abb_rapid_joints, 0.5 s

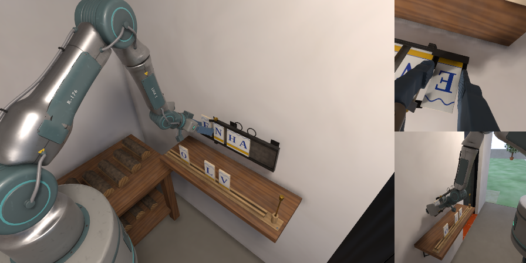R joints -23 54 112 24 -38 -7, 665 198 198, 77 5 -64, -6 100 0, 54. Torso joints 382. Camera 162 -441 840, 46 62 -64, 76 -64 -7
MoveAbsJ [-22.7,54.2,112.4,24.0,-38.1,-6.6], vmax, fine, tool0;
g_MoveTo 54.1;
Set_torso [382.4];

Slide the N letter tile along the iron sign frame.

MoveAbsJ [-16.6,53.6,114.5,16.1,-38.9,-3.9], vmax, fine, tool0;
g_MoveTo 42.1;
